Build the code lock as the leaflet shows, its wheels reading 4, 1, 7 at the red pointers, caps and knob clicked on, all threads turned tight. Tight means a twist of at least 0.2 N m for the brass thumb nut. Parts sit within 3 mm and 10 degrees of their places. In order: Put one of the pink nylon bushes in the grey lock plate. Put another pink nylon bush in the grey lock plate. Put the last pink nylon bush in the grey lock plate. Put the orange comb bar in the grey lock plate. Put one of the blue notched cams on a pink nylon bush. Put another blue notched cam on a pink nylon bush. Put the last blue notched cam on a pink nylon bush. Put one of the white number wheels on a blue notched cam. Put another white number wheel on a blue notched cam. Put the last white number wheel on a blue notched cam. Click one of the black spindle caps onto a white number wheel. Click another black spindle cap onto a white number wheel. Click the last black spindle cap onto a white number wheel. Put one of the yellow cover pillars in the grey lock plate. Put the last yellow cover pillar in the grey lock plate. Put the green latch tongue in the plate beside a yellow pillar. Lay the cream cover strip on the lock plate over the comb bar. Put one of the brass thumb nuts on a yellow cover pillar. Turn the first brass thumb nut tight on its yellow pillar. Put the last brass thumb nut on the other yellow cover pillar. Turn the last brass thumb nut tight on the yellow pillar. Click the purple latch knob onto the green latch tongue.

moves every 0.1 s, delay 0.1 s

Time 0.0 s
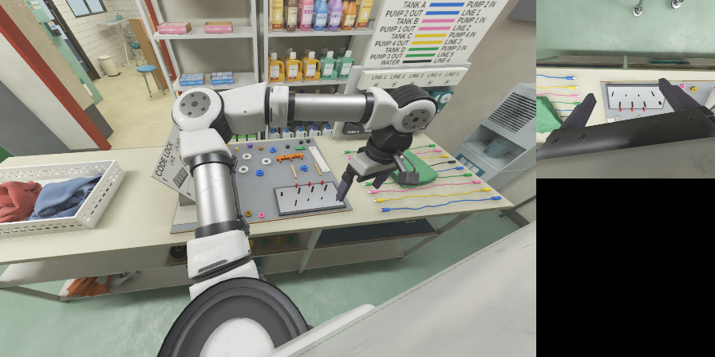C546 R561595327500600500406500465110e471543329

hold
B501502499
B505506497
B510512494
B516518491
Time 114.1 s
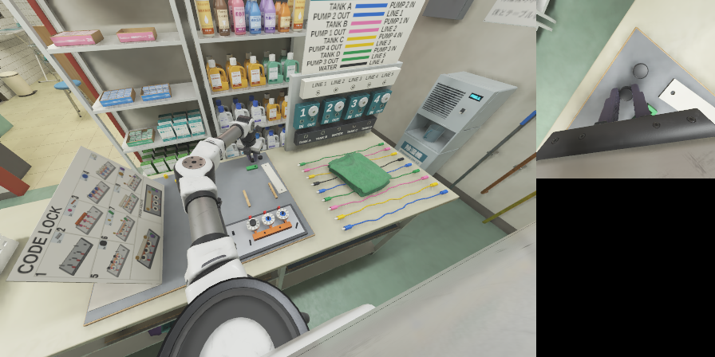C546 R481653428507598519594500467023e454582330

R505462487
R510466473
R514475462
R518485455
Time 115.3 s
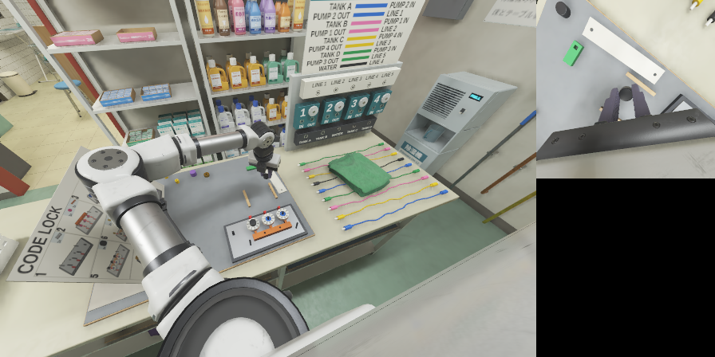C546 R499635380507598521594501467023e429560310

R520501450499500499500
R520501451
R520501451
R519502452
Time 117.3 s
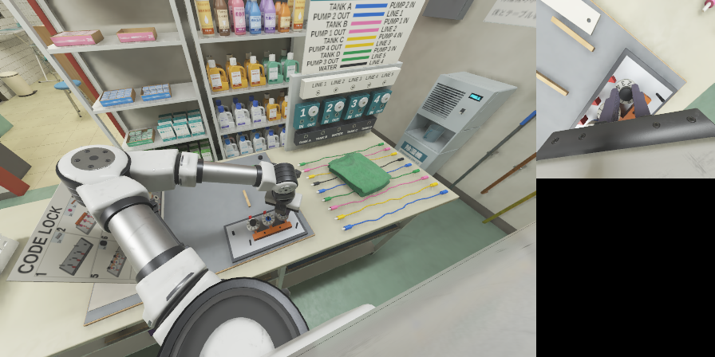C546 R514641343507598520594500467023e427557307

R500510500
hold
hold
hold
hold
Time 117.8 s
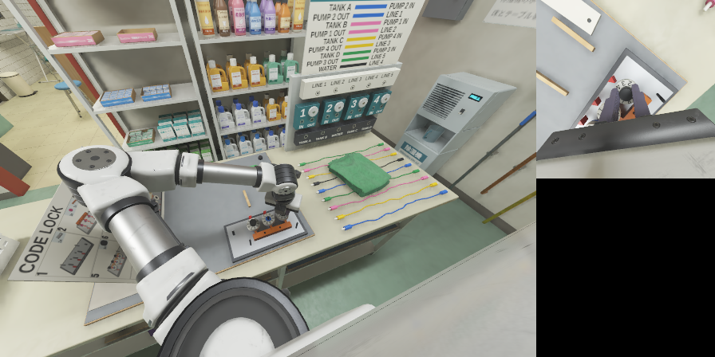C546 R514642343507598521594500467023e427557308

hold
R500504500
R500499500
R501498500
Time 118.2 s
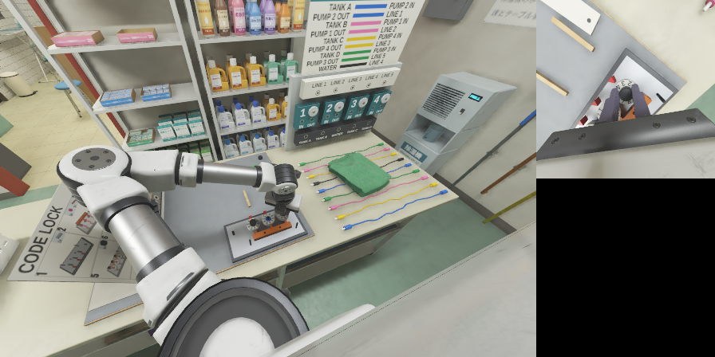C546 R514642343507598521594500467023e427557307

R501497500
hold
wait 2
R500497500500500500515
hold
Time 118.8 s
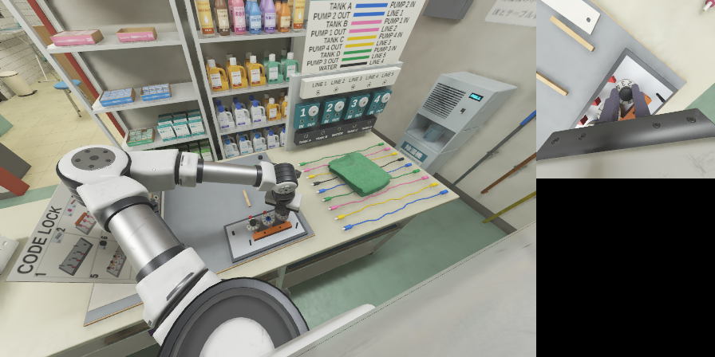C546 R514641342507598520594500467023e427557307

hold
hold
hold
hold
hold
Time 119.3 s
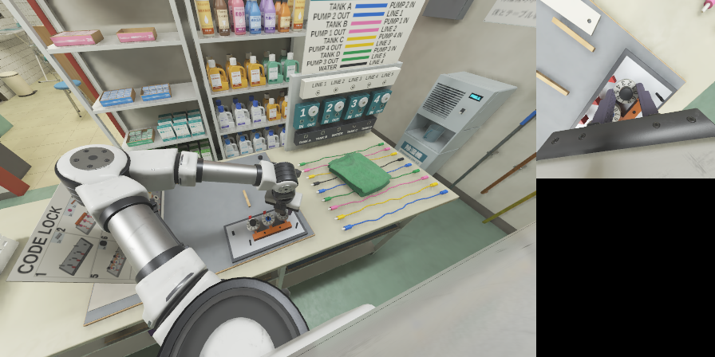C546 R514641342507598520594500467038e427557307

hold
R499487505
R497476512
R493479528
R489491544
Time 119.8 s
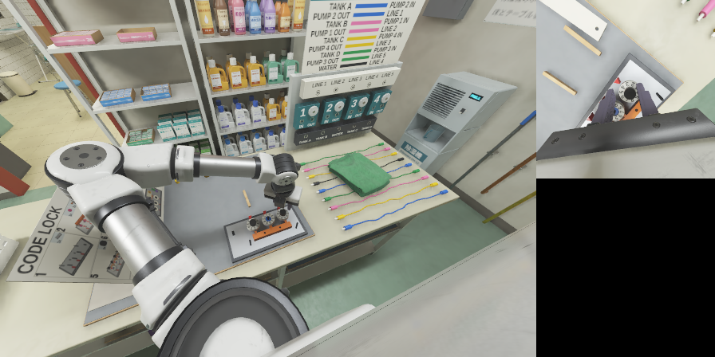C546 R513634346507598520594500467038e427554306

R487498553
R485500554
R485499553
R486500553
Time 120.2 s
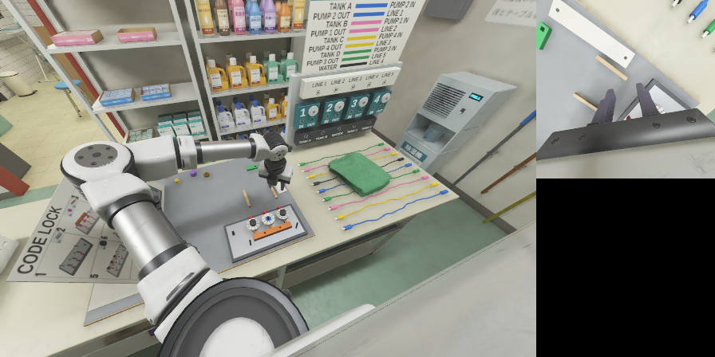C546 R507633368507598519594499467038e429556308

R486500553
R486500554
R486500554
R486500554
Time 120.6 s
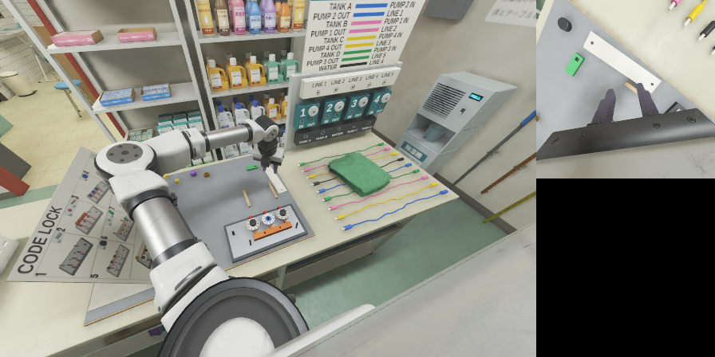C546 R502633390508598519594499467038e434561315

R486500553
R487500553501500501500
R486499554
R486500554
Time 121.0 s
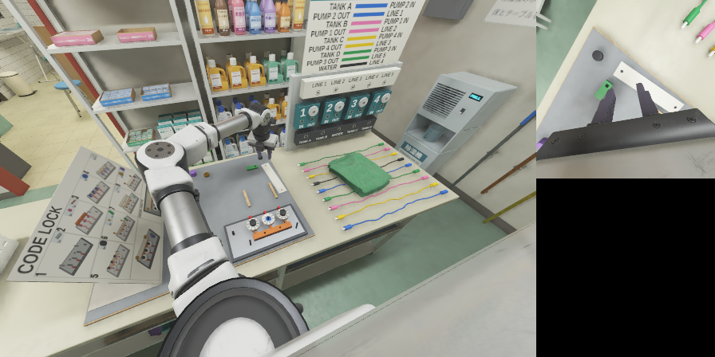C546 R496633413507598519594499467038e444566324

R487507551
R490515544
R494524527
R498528510
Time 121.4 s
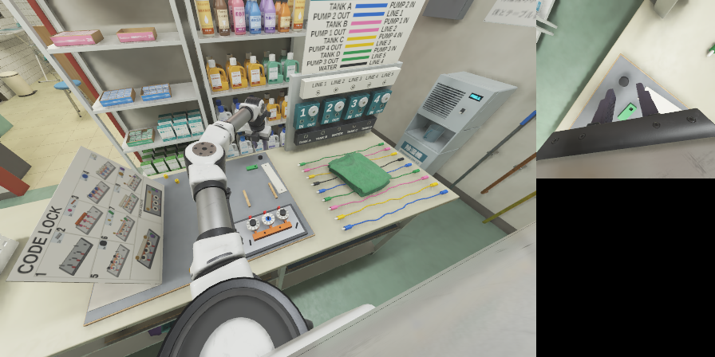C546 R491638432508598518594499467038e462573333

R499520502
hold
hold
hold
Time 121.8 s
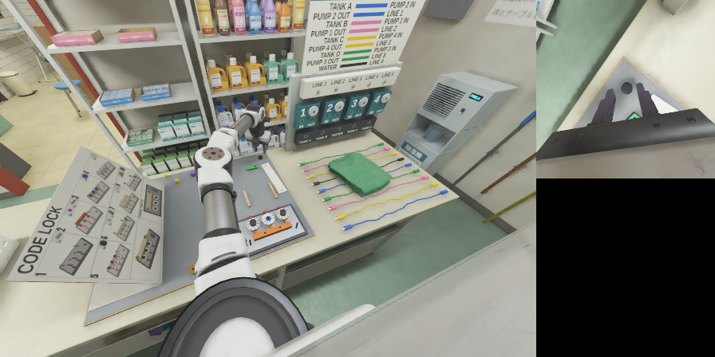C546 R491644433507598519594500467038e466578335

R500507500
R500514500
R500517499
R500515500501500500500
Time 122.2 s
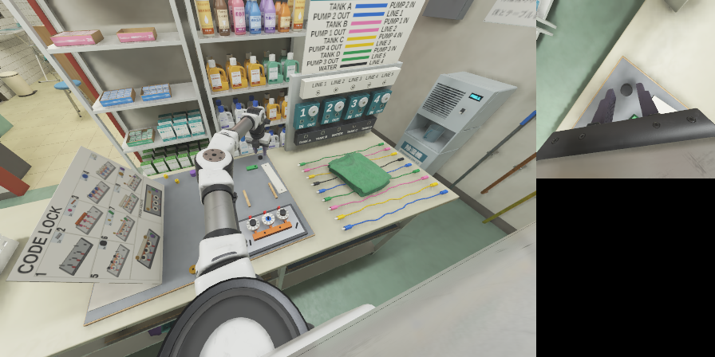C546 R491648433507598519594500467038e466580335

R500512500
R500511500
hold
R501503500
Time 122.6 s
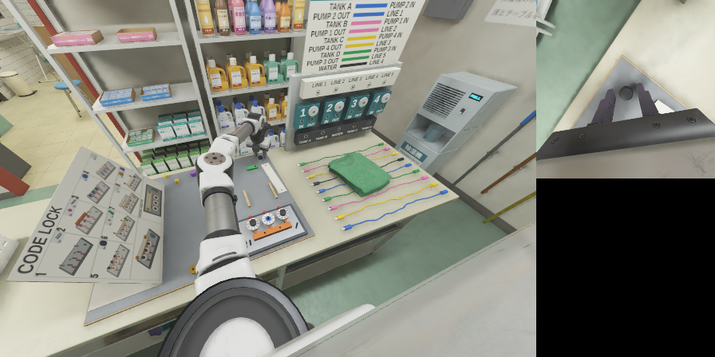C546 R491653433507598520594500467038e466582334

hold
R500500500500500500476
hold
hold
hold
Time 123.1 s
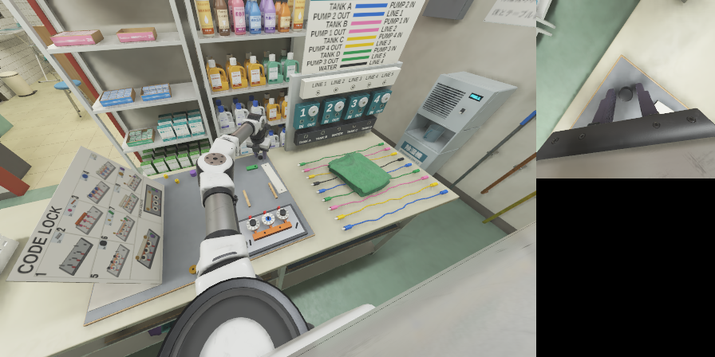C546 R491653433507598520594500467029e466583334

hold
hold
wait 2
R500484500
R501468497
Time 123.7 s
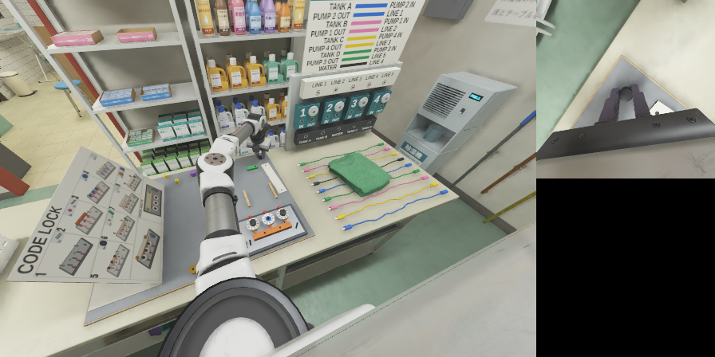C546 R491653433507598520594500467023e466583334

R502461484500501500500
R503466469499503500500
R504476456499505500500
R505486448499505500500
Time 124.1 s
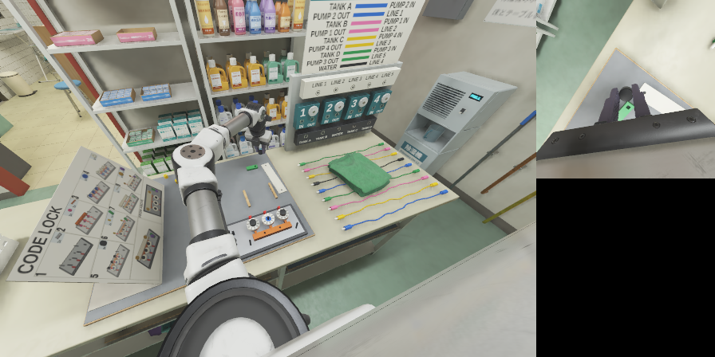C546 R492638425507598520593501464023e456573331

R506493445499505499500
R506497444499506499500
R506500444498506500500
R506501444499506500500
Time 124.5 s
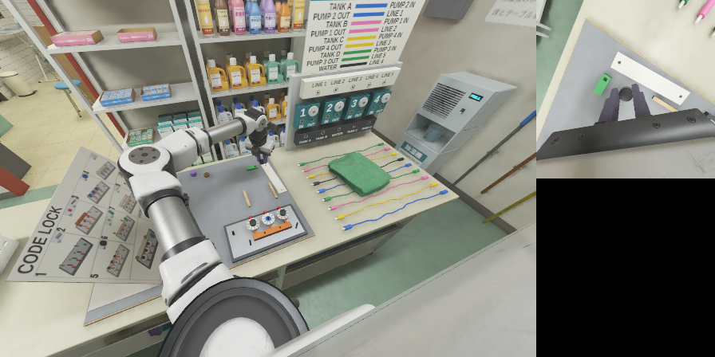C546 R494635402509598520590501457023e438566319

R507501444499506499500
R506501444499506499500e477494474
R506501445499506500500e479496475
R507501445499506500500
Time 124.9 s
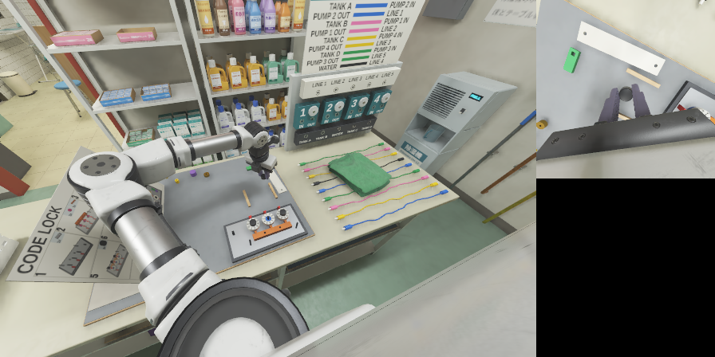C546 R496635378510598519586501449023e427562308

R507500445499506500500
R506501444499506499500
R506501444499506499500
R507502446500506499500
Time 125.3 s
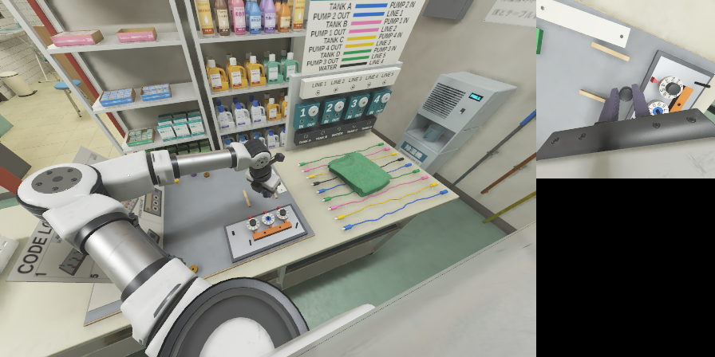C546 R499635355512598518582500442023e419559298

R506503454500505500500
R504504464499503500500
R502503480499502500500
R501502493
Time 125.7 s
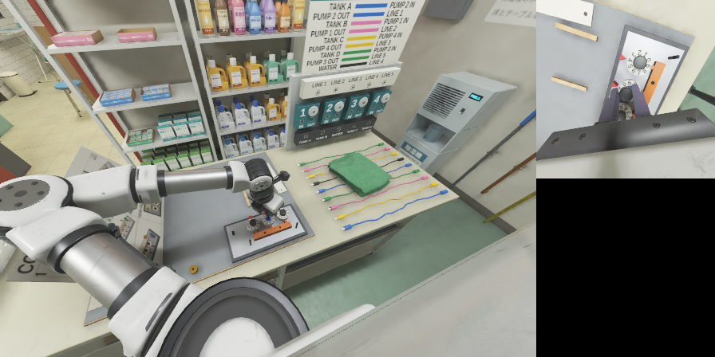C546 R501636338513598517578500438023e414558289

hold
hold
R500505500
R500509500
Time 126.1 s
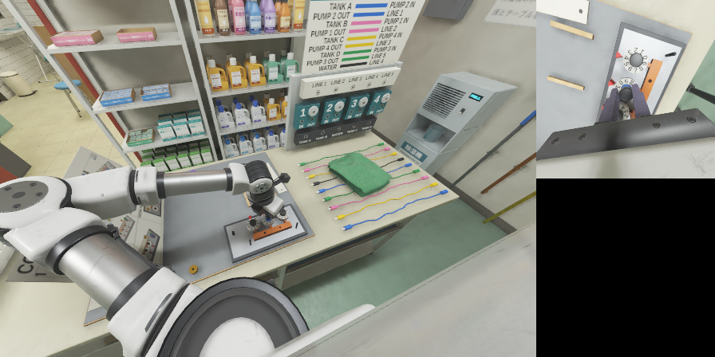C546 R501637337513598517578500437023e414558289

R500509501
R500507501
R500506500
R500506500
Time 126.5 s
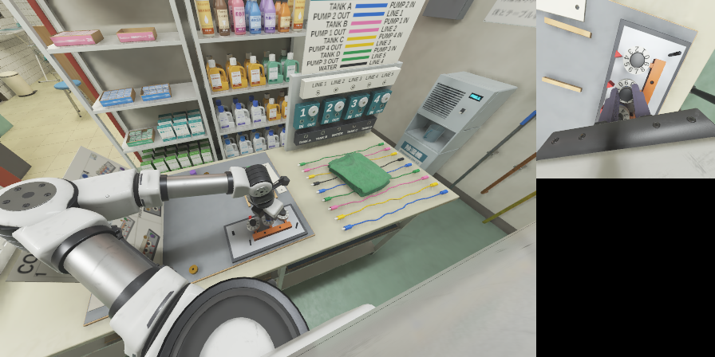C546 R501640337513598517578500437023e414559290

R500507500
R500507500
R501508500
R501510500
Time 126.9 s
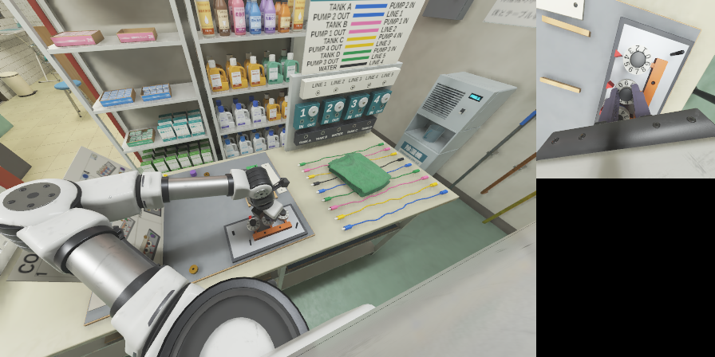C546 R501642338513598517578501437023e414561291

hold
hold
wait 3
R501504500
R501499500
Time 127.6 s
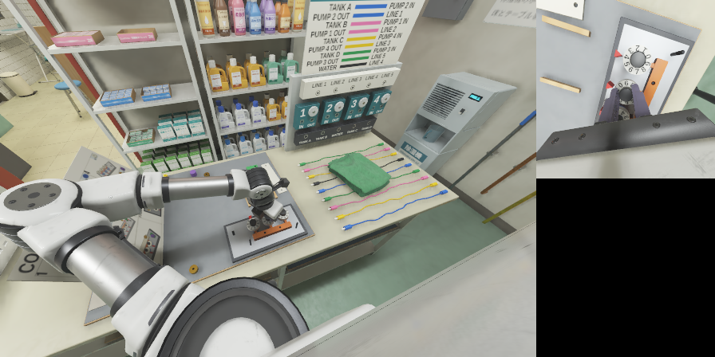C546 R501642338513598517578501437023e414561291

R501497500
hold
hold
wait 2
R501497500500500500514
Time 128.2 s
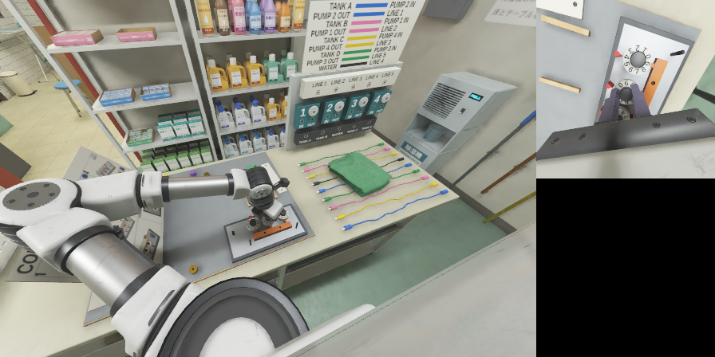C546 R501642337513598517578500437023e414560290

hold
hold
hold
hold
hold
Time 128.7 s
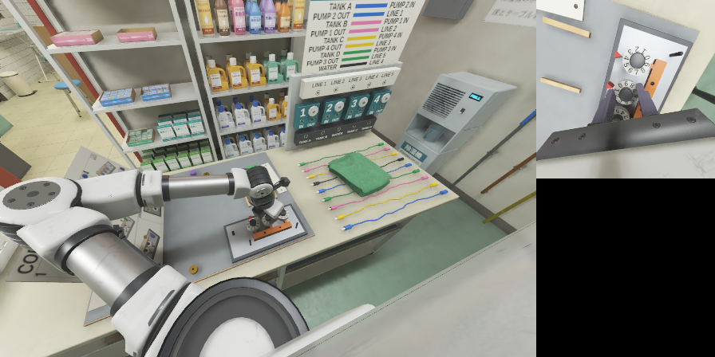C546 R501641337513598517578501437037e414560291

hold
hold
R496487502
R489476505500501500492
R474479513499503501500
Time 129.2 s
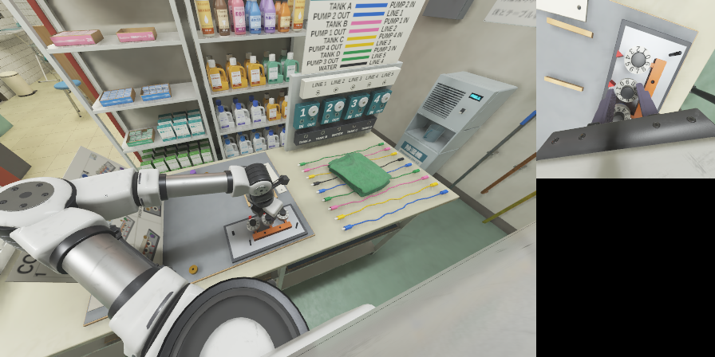C546 R500637338513598517578500437037e414559289

R459490520498504502500
R452497525498504502500
R451499525499505503500
R451500525499505503500
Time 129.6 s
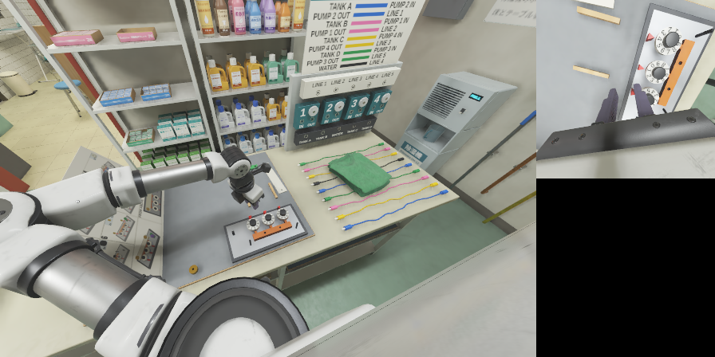C546 R483633346511598514574501433029e411557281

R451501524498505503500
R450501524498504503500
R450500525498504503500
R451500525498505502500
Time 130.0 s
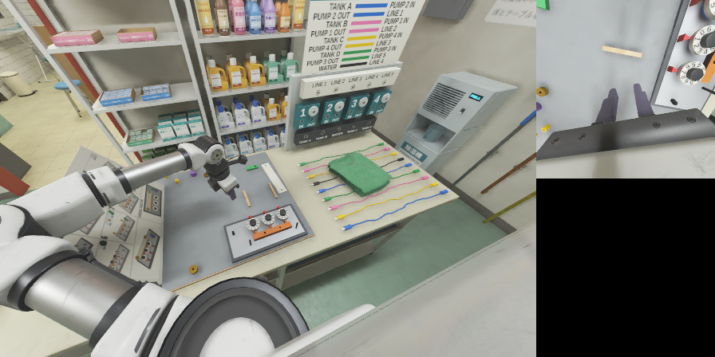C546 R462633357508599510569502428029e409559277

R451500525499505502500
R451500524499505503500
R451500524498504503500
R451500525498504503500
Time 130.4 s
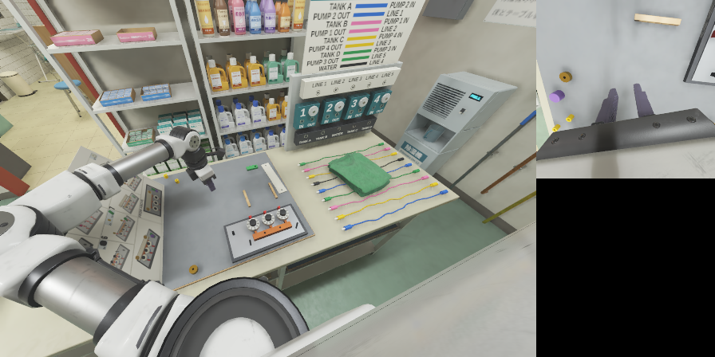C546 R441633367506600507563501423029e409561278

R451501525499505503500
R451500524499505503500
R451500525498505503500
R451499525498504503500
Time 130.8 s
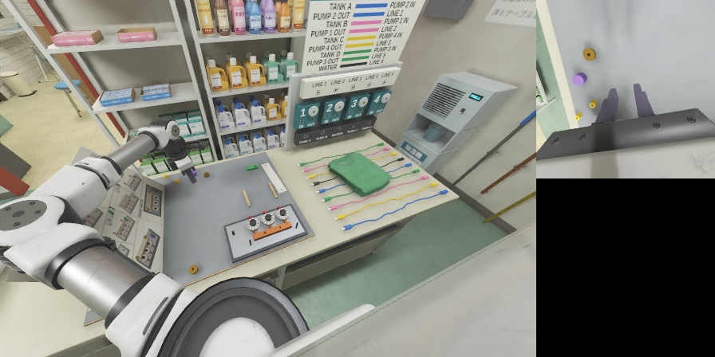C546 R420633378504600504558501418029e411564285

R451501525498504503500
R453506524499504503500
R458513522499504502500
R474522514499503502500
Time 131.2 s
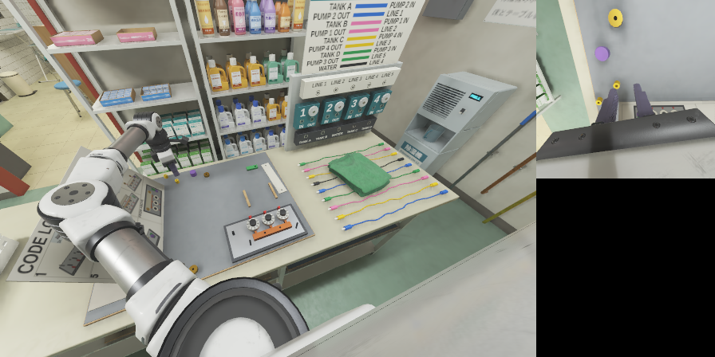C546 R400635388501600501553500415029e417569298

R491527506
R499520501
hold
hold
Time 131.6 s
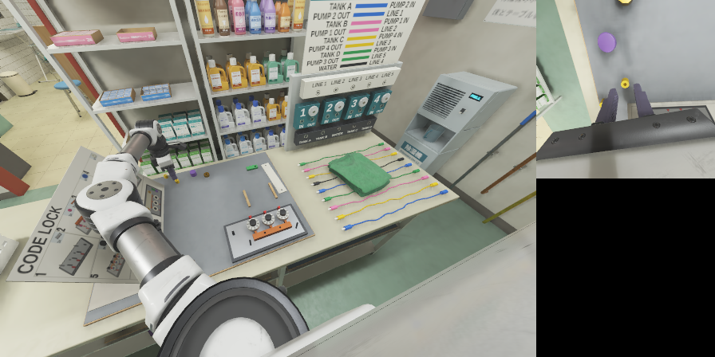C546 R396644390500600500551500414029e422575304

hold
R500507501
R500514501
R501516500
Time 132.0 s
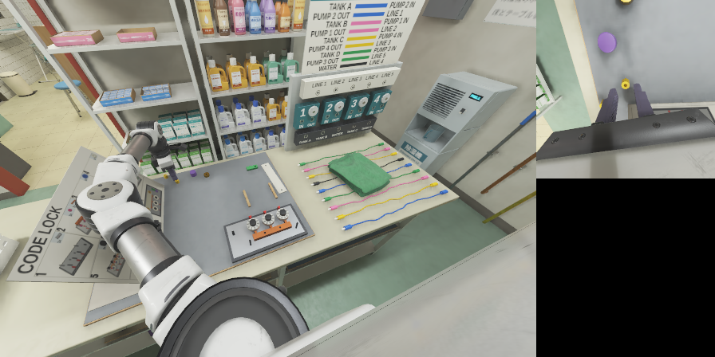C546 R396646390500600500551500414029e422576304

R501514500
R500512500
R500511500
R500507500
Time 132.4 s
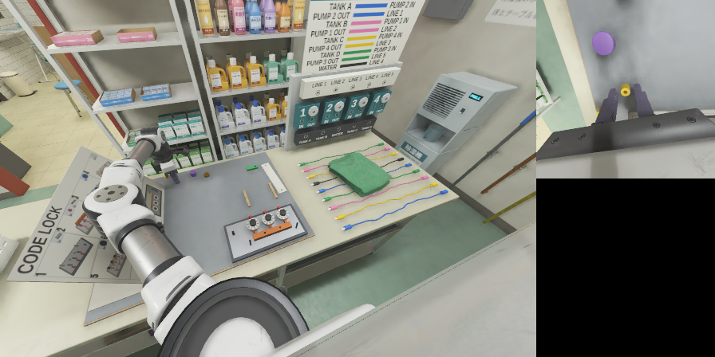C546 R396652390500600500551500414029e422579305

R500503500
hold
R500500500500500500479
hold
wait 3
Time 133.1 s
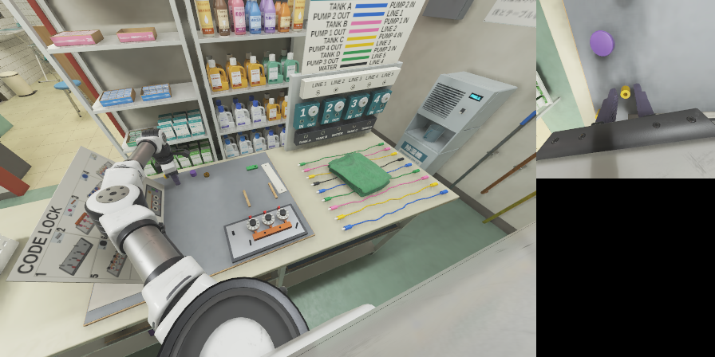C546 R396653390500600500551500414029e422580305

hold
hold
hold
R500484500
R503469499
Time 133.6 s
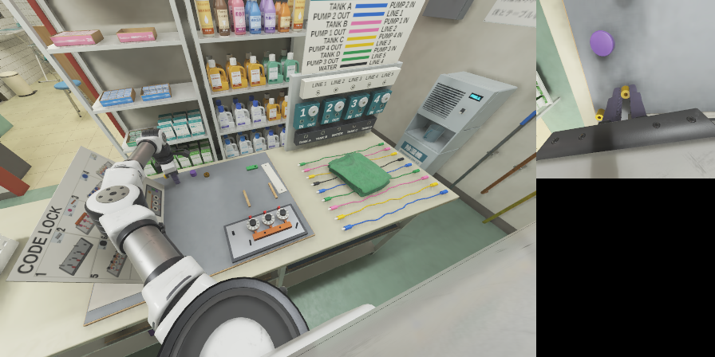C546 R396653390500600500551500414015e422580305

R514462493
R528465487500501499500
R539474482
R546485479500502499500
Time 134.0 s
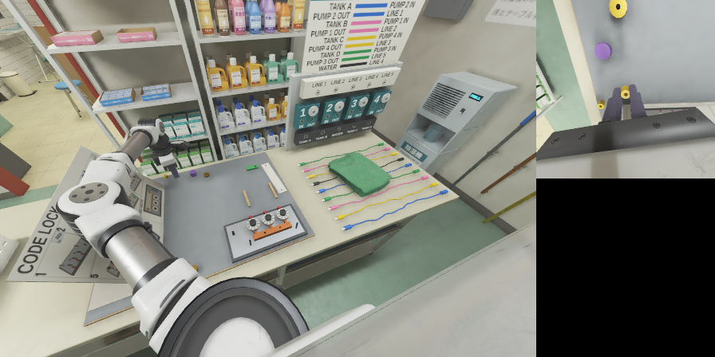C546 R402639388499600500551501414015e418571299

R550494477
R551497477499502499500
R551499477499502499500
R551501477499502499500
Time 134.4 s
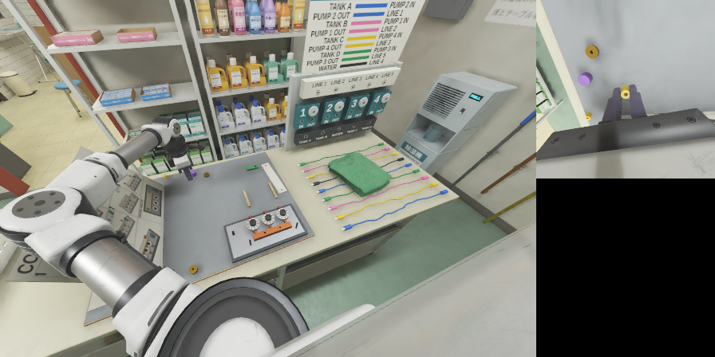C546 R422634378499600501548501413015e413564289

R551501477500502500500
R551500477500502500500
R551500477499502499500
R551501477499502499500
